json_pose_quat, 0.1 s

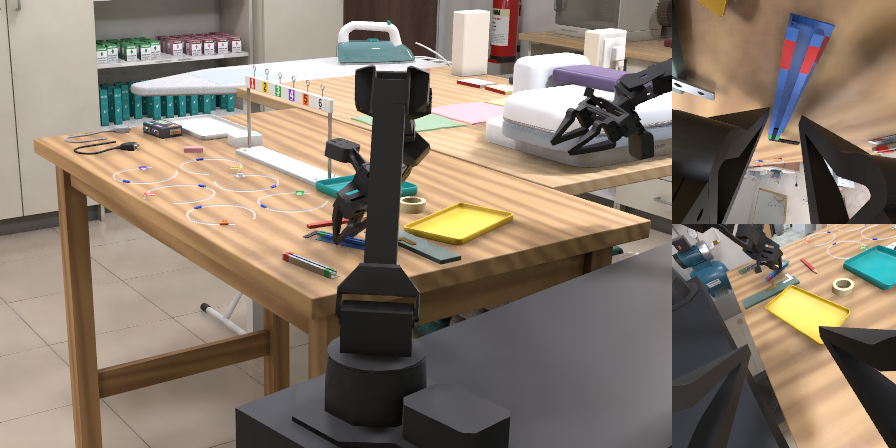R 277 -208 154, 39 73 -56, 89 -46 3, 66. L 470 150 16, 55 14 -83, -21 98 3, 29. Camera -806 1333 580, 70 -64 -30, -67 -74 1
{"right": {"position": [0.277, -0.208, 0.154], "rotation": [0.231, -0.750, -0.467, -0.406], "gripper": 0.066}, "left": {"position": [0.470, 0.150, 0.016], "rotation": [0.292, -0.097, 0.951, 0.045], "gripper": 0.029}}

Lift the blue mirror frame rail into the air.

{"right": {"position": [0.278, -0.208, 0.154]}, "left": {"position": [0.472, 0.144, 0.016], "rotation": [0.294, -0.094, 0.950, 0.041], "gripper": 0.013}}
